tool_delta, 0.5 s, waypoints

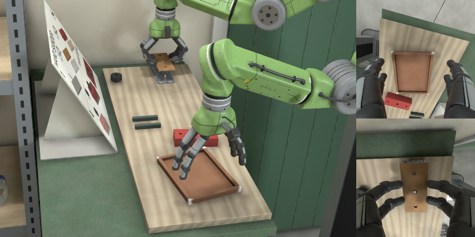R 2 808 1674, 0 100 1, 97 0 23, 44, tips 18 -32 132, 18 28 130, -18 29 130, -18 -30 131. L 117 766 1084, 0 100 0, -90 0 -43, 126, tips 18 74 147, 18 -74 147, -18 -74 147, -18 74 147. Base. Camera 870, 3 52 86, 100 -6 0

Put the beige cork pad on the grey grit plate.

R500500511500499500485t500503499i500495498m500495498r500506498 L500500500
